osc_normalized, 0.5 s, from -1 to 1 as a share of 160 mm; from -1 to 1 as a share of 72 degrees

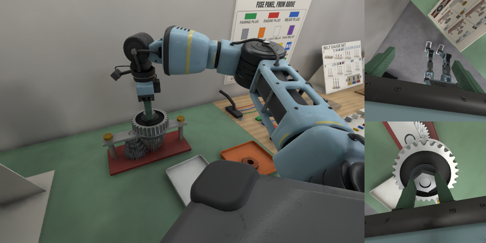R 535 -400 182, 0 0 -100, 73 -69 0, 35. L 426 261 398, 0 0 -100, 0 -100 0, 110. Base. Head -54 36. Camera 152 -71 498, 48 -65 -58, -81 -59 0

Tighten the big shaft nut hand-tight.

[0.000, 0.000, 0.000, -0.002, 0.004, -0.027, 0.09, 0.000, 0.000, 0.000, 0.000, 0.000, 0.000, -1.00, 0.000, 0.000, 0.000, 0.000, 0.000]
